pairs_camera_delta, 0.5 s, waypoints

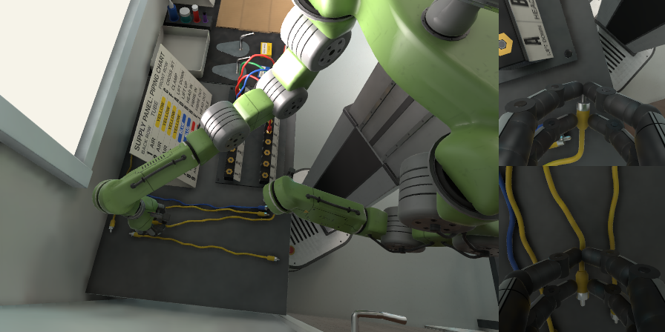R -282 175 928, 12 41 90, -20 90 -38, 0, tips 18 -6 146, 18 7 146, -18 13 147, -18 -12 147. L 99 110 968, 8 16 98, 91 39 -14, 0, tips 18 7 146, 18 -6 146, -18 -11 146, -18 14 146. Base. Camera 1776, 3 -39 -92

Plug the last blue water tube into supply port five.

R: position x=-10 y=-9 z=-15 rotation rx=-1.2 ry=+6.0 rz=+15.0 thumb thumb_x=+0 thumb_y=+3 thumb_z=-1 index index_x=+0 index_y=-3 index_z=-1 middle middle_x=+0 middle_y=-6 middle_z=-2 ring ring_x=+0 ring_y=+6 ring_z=-2 | L: position x=-9 y=+38 z=-41 rotation rx=-0.5 ry=+4.1 rz=+6.4 thumb thumb_x=+0 thumb_y=-2 thumb_z=+0 index index_x=+0 index_y=+3 index_z=-1 middle middle_x=+0 middle_y=+5 middle_z=-2 ring ring_x=+0 ring_y=-4 ring_z=-2 | base forward=+0 left=+0 turn_left=+0.0
